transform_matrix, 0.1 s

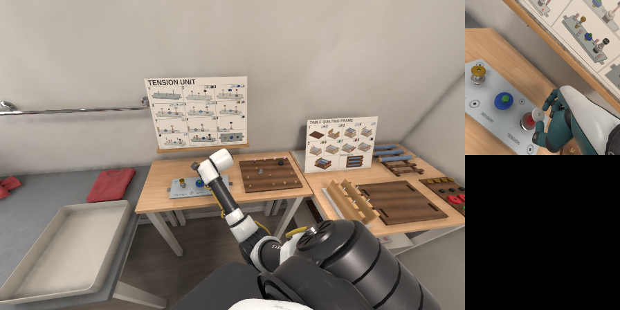R 520 -298 889, 0 0 -100, 92 -38 0, 13, tips 18 27 107, 18 65 108, 6 44 68, -10 41 60, -22 40 54. Base. Head -37 41. Camera 69 -54 1483, 59 -45 -67, -60 -80 1
matrix: 0.384 0.923 0.002 0.520 0.923 -0.384 0.003 -0.298 0.004 0.001 -1.000 0.889; gripper: 0.013; thumb: 0.018 0.027 0.107; index: 0.018 0.065 0.108; middle: 0.006 0.044 0.068; ring: -0.010 0.041 0.060; little: -0.022 0.040 0.054
base: 0.000 0.000 0.000
head: -0.642 0.719

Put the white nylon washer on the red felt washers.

matrix: 0.385 0.923 0.002 0.520 0.923 -0.385 0.004 -0.299 0.004 0.001 -1.000 0.888; gripper: 0.009; thumb: 0.017 0.029 0.106; index: 0.017 0.061 0.107; middle: 0.006 0.044 0.067; little: -0.021 0.040 0.053
